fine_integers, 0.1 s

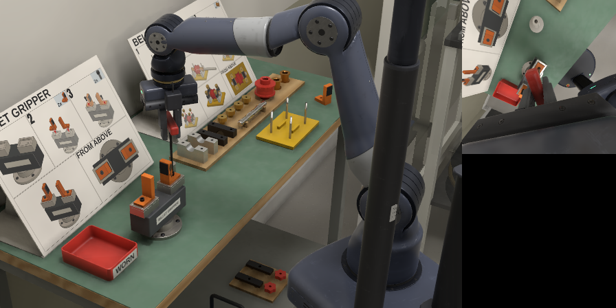R 461 261 1115, 1 0 -100, -26 -97 0, 17. Base. Camera -770 936 1934, 70 -47 -53, -56 -83 1
46127,26140,111457,31115,-4114,128,1710,0,0,0

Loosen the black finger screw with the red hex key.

46138,26155,111455,29017,-11875,109,14,0,-4,0
